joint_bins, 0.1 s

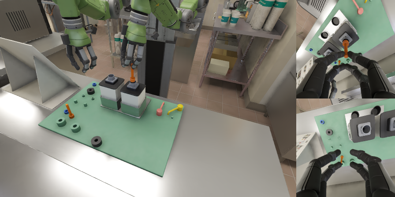R joints -3 -12 79 47 119 149 49, 510 -178 1054, 0 0 -100, 29 96 0, 22, tips 19 -19 147, 18 19 147, -18 19 147, -18 -19 147. L joints -22 -17 73 68 134 139 9, 484 3 1081, 18 -20 -96, 79 61 2, 3, tips 18 10 146, 18 -9 146, -18 -5 145, -18 4 145. Torso joints 831. Base. Camera 978 199 1353, -75 -17 -64, -25 97 4

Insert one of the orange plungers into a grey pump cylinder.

128 128 128 128 128 128 128 44 128 128 128 128 128 128 128 128 128 128 128 128 128 128 127 129 129 127 129 0 128 128 128 128 128 128 128 128 128 128 128 128 128 128 128 128
